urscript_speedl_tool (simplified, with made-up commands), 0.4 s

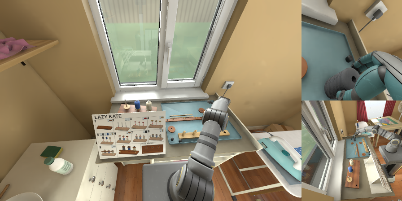R 551 655 552, 0 100 0, 75 0 66, 39, tips 13 13 104, 17 64 105, 3 64 105. Base. Camera 717, 0 69 72, 100 0 0

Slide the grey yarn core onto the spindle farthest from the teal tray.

speedl(in_tool([0.000, 0.000, -0.052, 0.00, 0.00, 0.00]), a=5)
rq_move(179)
set_thumb([-0.003, 0.000, 0.000])
set_index([0.000, 0.000, 0.000])
set_middle([0.000, 0.000, 0.000])
set_base([0.000, 0.000, 0.000])
